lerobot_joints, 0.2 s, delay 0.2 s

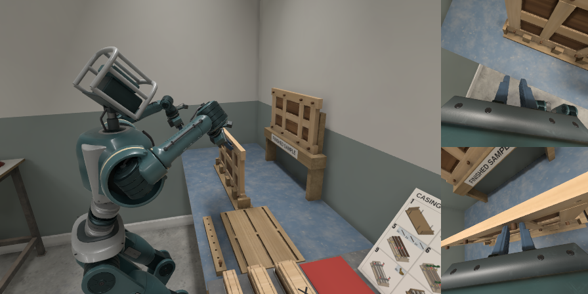R joints 119 -4 -114 83 77 -58 121, 554 119 281, 68 15 -72, -24 -88 -41, 22. L joints 81 86 -58 122 83 -95 28, 407 402 298, 40 10 -91, -7 -99 -14, 22. Torso joints 339. Base. Camera -16 -929 692, 42 85 -33, 89 -45 -3
{"right_j1.pos": 118.9, "right_j2.pos": -4.5, "right_j3.pos": -113.6, "right_j4.pos": 82.8, "right_j5.pos": 76.6, "right_j6.pos": -57.8, "right_j7.pos": 120.6, "right_grip.pos": 20, "left_j1.pos": 81.5, "left_j2.pos": 85.8, "left_j3.pos": -57.6, "left_j4.pos": 121.6, "left_j5.pos": 83.5, "left_j6.pos": -94.6, "left_j7.pos": 28.2, "left_grip.pos": 20, "t1.pos": 338.7, "forward.pos": 0.0, "left.pos": 0.0, "turn_left.pos": 0.0}

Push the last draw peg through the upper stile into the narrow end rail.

{"right_j1.pos": 120.3, "right_j2.pos": -3.8, "right_j3.pos": -111.9, "right_j4.pos": 85.9, "right_j5.pos": 77.6, "right_j6.pos": -59.5, "right_j7.pos": 121.9, "right_grip.pos": 20, "left_j1.pos": 81.5, "left_j2.pos": 85.9, "left_j3.pos": -57.6, "left_j4.pos": 121.6, "left_j5.pos": 83.5, "left_j6.pos": -94.6, "left_j7.pos": 28.2, "left_grip.pos": 20, "t1.pos": 338.8, "forward.pos": 0.0, "left.pos": 0.2, "turn_left.pos": 0.0}
